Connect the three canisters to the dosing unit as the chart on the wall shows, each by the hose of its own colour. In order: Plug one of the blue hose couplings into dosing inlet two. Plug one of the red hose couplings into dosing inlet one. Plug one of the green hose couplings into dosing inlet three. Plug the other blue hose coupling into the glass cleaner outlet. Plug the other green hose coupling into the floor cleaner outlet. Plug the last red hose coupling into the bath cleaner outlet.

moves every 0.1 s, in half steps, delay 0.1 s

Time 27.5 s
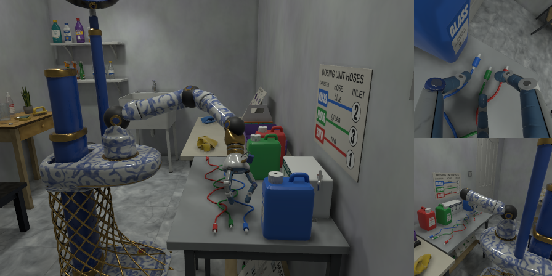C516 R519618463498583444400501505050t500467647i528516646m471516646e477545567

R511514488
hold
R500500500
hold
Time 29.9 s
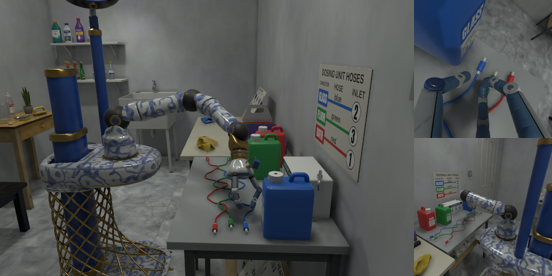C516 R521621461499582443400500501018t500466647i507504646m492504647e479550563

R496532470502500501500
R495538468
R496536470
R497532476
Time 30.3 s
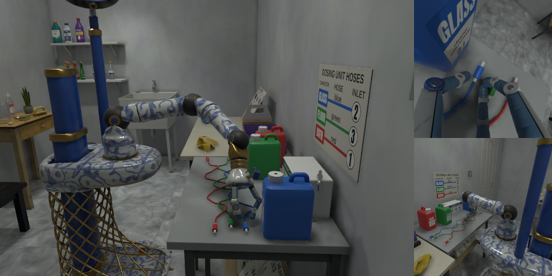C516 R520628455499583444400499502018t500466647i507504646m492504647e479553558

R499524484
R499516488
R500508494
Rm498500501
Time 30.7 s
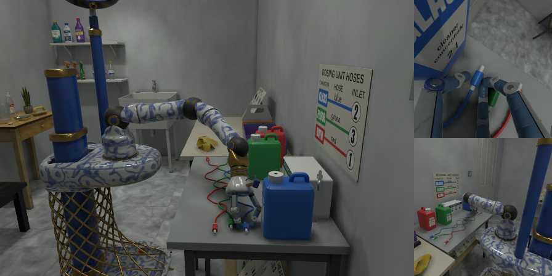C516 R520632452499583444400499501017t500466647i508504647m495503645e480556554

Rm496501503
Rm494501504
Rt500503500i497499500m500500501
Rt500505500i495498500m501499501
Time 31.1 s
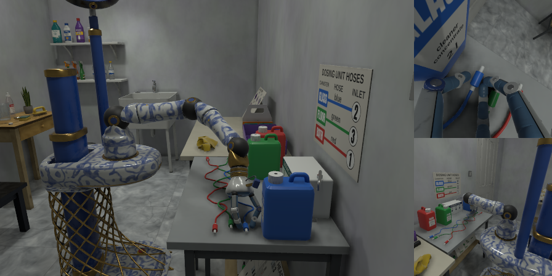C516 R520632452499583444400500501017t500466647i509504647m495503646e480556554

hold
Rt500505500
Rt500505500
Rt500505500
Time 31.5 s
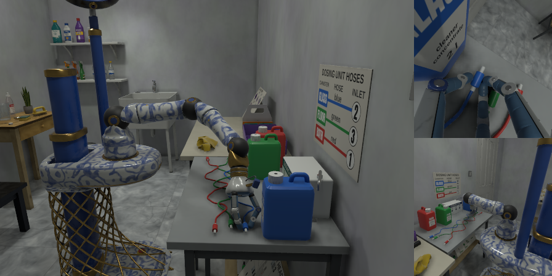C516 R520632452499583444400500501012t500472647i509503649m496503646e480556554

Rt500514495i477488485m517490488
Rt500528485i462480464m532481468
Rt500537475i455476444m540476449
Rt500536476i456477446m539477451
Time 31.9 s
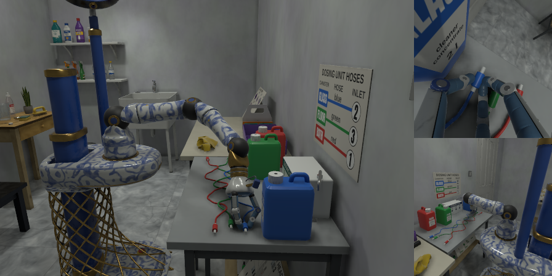C516 R520632451499583444400500501008t500475646i507501648m497502646e480556554

Rt500536477i455477446m540477451
hold
hold
hold
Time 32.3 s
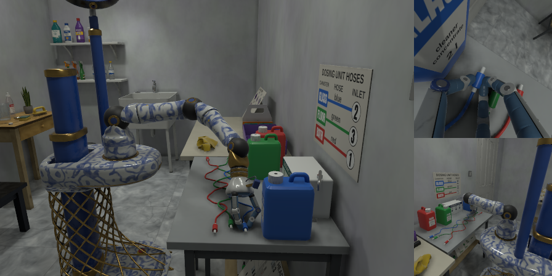C516 R520632451499582443400500501006t500476645i507501648m498502645e480557554

hold
hold
R499490502
R497478503502500499500
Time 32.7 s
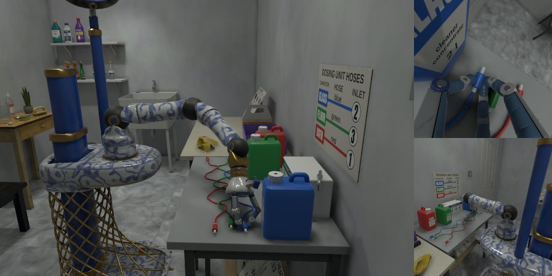C516 R520632452499583444400500501006t500476645i507501648m498502645e480556554

R491468505504492501500t500533480i456477450m538477455
R484466509505484503500t500528485i460479460m534480465
R474466518507476504500t500527486i461480462m533480467e485434515
R466468526509470504500t500530482i458478455m536478460e479420512
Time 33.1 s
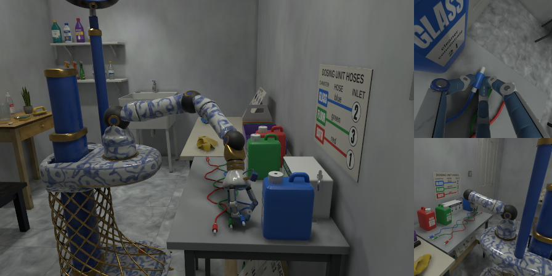C516 R518626453503584446400499493007t500476645i507501648m498502645e479549555

R465474537509466504500t500534479i456477449m538477454
R468482549509464504500t500535477i455476445m539476450
R481488557509462504500m539477451
R498490559507462502500
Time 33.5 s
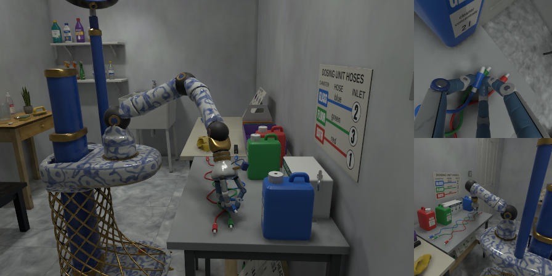C516 R511621463514587453405498467006t500476645i507501648m498502645e472531557

R516492556507462502500
R529494552506462500500t500535478
R538494545506462498500
R543494542504462499500
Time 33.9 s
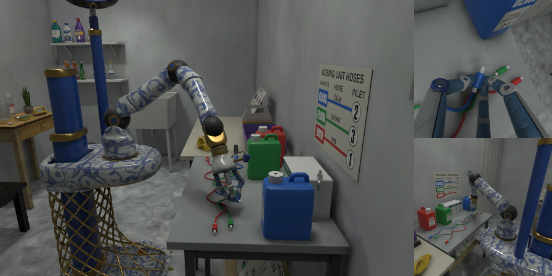C516 R516619475526589463419499442006t500477645i507501648m499502645e465518556

R548494538504460499500
R552494535503460497500
R554494530501462496500
R556494528500462494500
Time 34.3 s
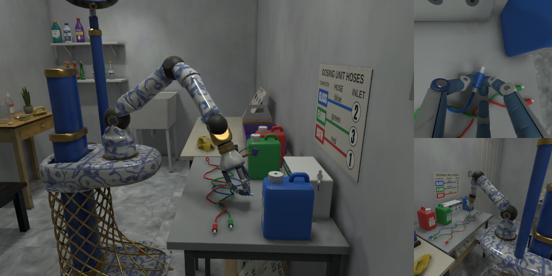C516 R527618483537589473439501421006t500477645i507501648m499502645e462514551

R555496526500462492500
R557498523498462492500
R558500521497462490500
R557502519497462490500
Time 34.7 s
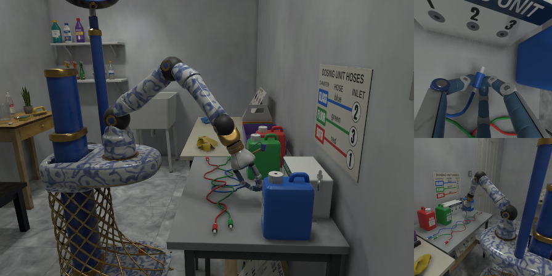C516 R540618489547587483464502407006t500477645i507501648m499502645e461514544

R551504512497466490500
R546506510495472491500
R535508505498478492500
R523508502498484494500
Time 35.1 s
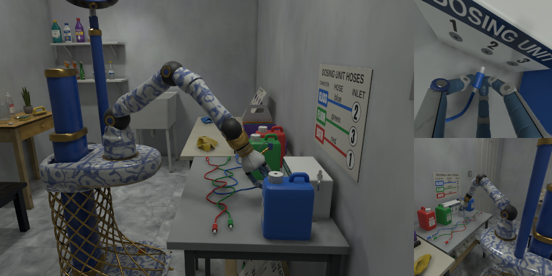C516 R551618492555583493486500401006t500477645i507501648m499502645e462519536

hold
Rt500530482i457478454m535478460
R500500500t500525487i462481464m531481469
hold
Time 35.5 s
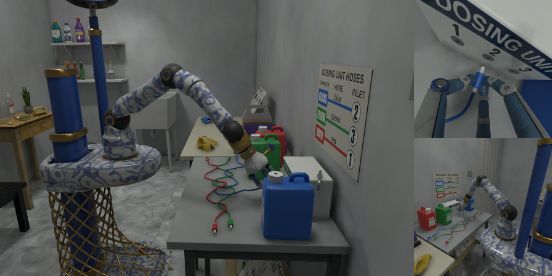C516 R553619492557582495491500400007t500476645i507501648m499502645e462521533

hold
Rm531481469
hold
hold
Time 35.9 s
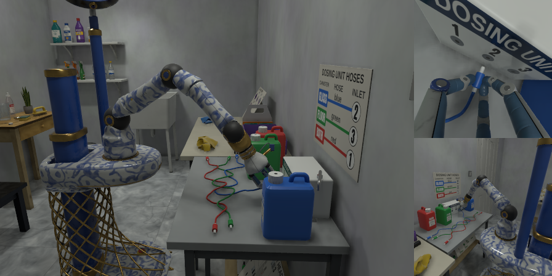C516 R553619492557582495491500400007t500476645i507501648m498502645e462521533

hold
R508498500500504500500
R517496501501506502500
R521496502501506502500
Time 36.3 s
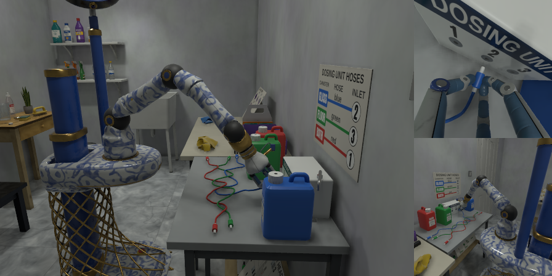C516 R554619492557582494489500401007t500476645i507501648m498502645e463521534

R519498501
hold
hold
R500498500
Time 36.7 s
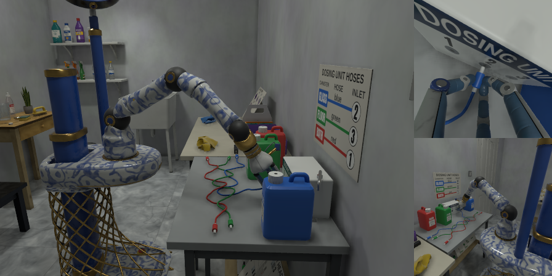C516 R557619492556583493488501401007t500476645i507501648m498502645e465524536

hold
R500500500498500501500
hold
R502498499
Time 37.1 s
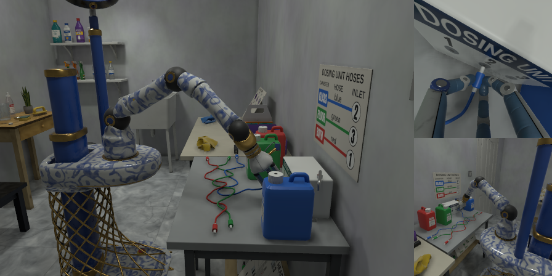C516 R557619492556583493488500401007t500476645i507501648m498502645e465524536

R503498497500502500500
R508500498
R511500501
R515500500
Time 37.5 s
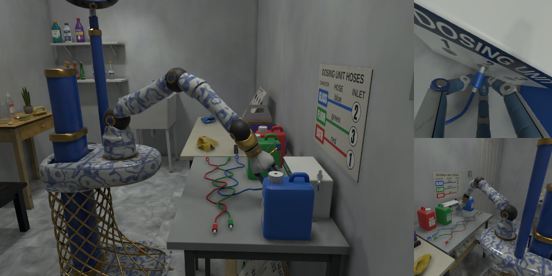C516 R558619492556583492487500401007t500476645i507501648m498502645e466525537

R518500499
R522500498t500529484i459479458m534479463
R522500498t500532481i457478452m537477457
R523498500t500535478i455477446m539476451
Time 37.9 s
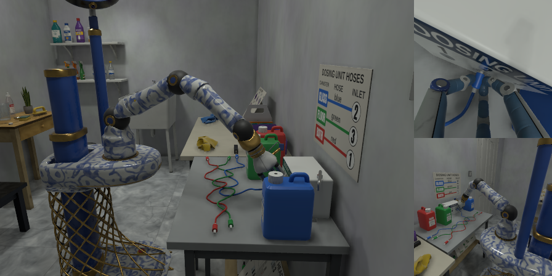C516 R561619492555583493487500401007t500476645i507501648m498502645e468528537

R525500499
R518500499
hold
R512500499t500535477
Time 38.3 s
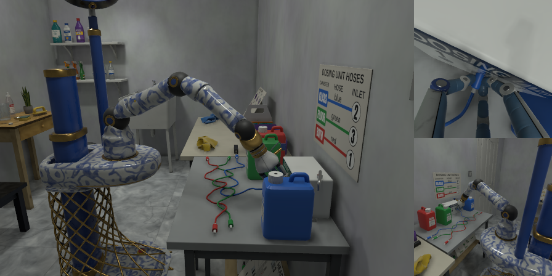C516 R562619492555583493487500401006t500476645i506501647m497502645e468529537

R506500500
R502500499
R498500501t500535478i456477446
R498500501
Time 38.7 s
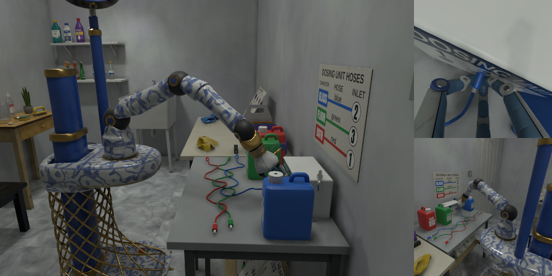C516 R562619492556583492487500401006t500477645i506501648m498502645e468528537

hold
Rt500530482i458479454m536478459
Rt500525487i463481465m531481469
Rt500507497i477489483m517489487
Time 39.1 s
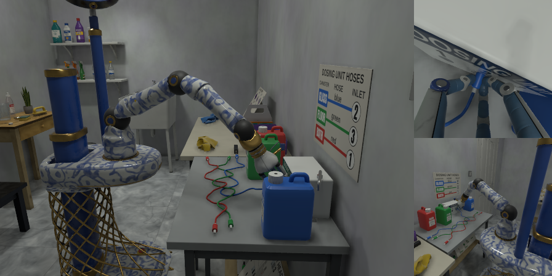C516 R562619492556583492487500401006t500476645i507501648m498502645e468528537

Rt500485500i500503499m495502501
Rt500480499
Rt500479498
Rt500496499i499503498
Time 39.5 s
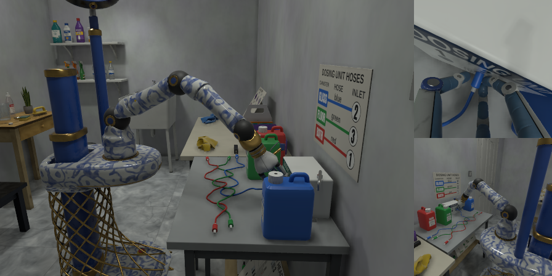C516 R562619492556583492487500401020t500461645i508503648m494504646e468528537

Rt500508501i499501499
Rt500512502
hold
Ri500499500
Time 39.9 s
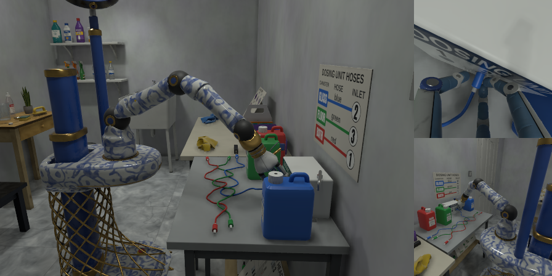C516 R562619492556583492487500401018t500466645i507505647m493505647e468528537

hold
Rt500501500
hold
hold
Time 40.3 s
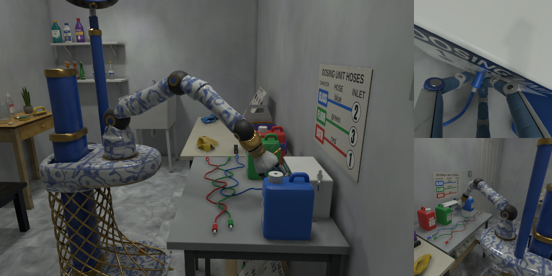C516 R562619492556583492487500401017t500468646i508504647m493504647e468528537

R489488499
R479474500501504502500
R469466501504514505500
R463466500505524509500t500499501i499500500
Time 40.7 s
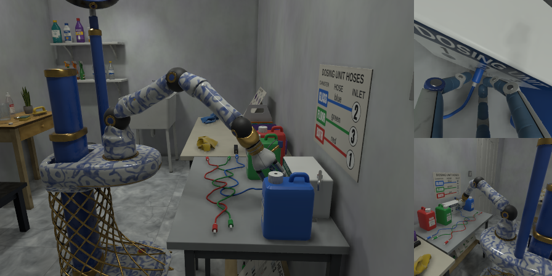C516 R557614492554583491482501402017t500468646i508504647m493504647e466523540

R455466496503530512500
R448468494503534512500t500499501
R443476489501536512500t500499500e497482555
R441482484501538510500e499488554
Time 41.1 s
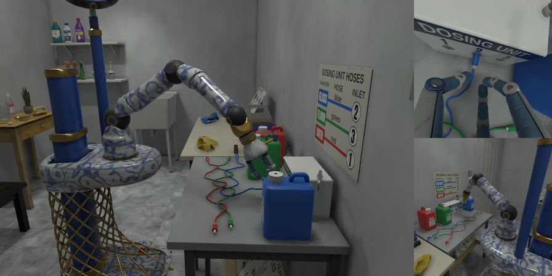C516 R548609491546587483463501407018t500467647i507504647m492504647e464518547

R442488479501538510500
R443494475499538511500
R444500472498538509500
R444502472498538507500
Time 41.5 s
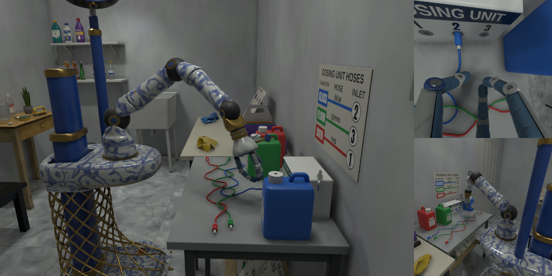C516 R535607486534590472439498421018t500466646i507504647m492504647e464516556

R446504470496536507500
R448508469494536508500
R447510467493538506500
R449512467493538506500
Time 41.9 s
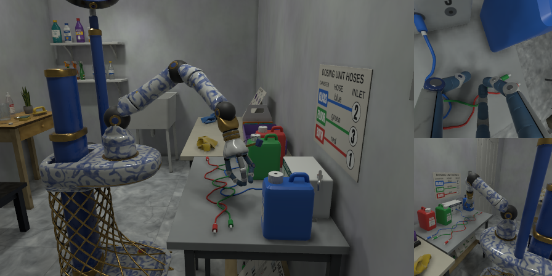C516 R523608479521590462420494440018t500466646i507504647m492504647e465518562

R450514464493536504500
R450516464491536505500
R452518464490536503500
R455520465490536501500
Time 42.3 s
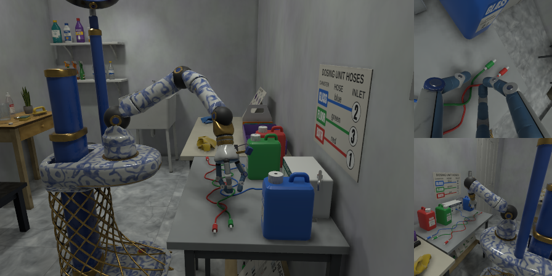C516 R510612470505588453406488468018t500466646i507504647m492504647e470527566

R457522465488536501500
R459524464486534502500
R465526466488530501500
R473524470489526499500
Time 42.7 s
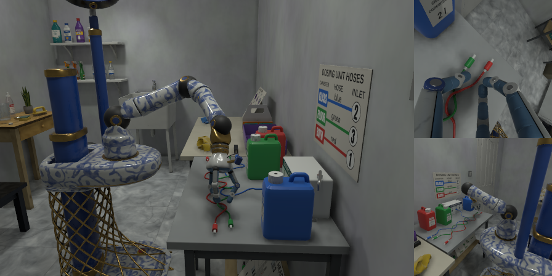C516 R502617463493584447401486491018t500466646i507504647m492504647e474535567

R483520478492518500500
R492516486494512500500
R496510493496506499500
R497504497498502501500
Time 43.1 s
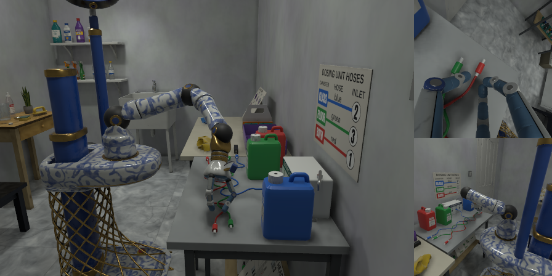C516 R498621458486581443401486505018t500466646i507504647m492504647e477544566

hold
hold
R498508492
R494520485502502499500
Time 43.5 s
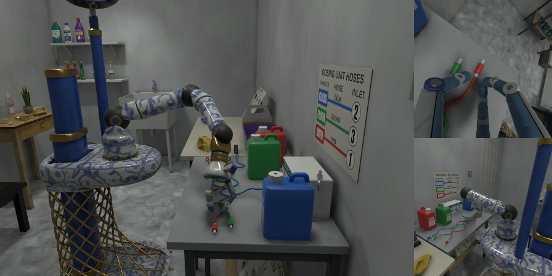C516 R498621458486581443401486505018t500466646i507504647m492504647e477544566

R492530479
R493536477
R495534476
R495528481
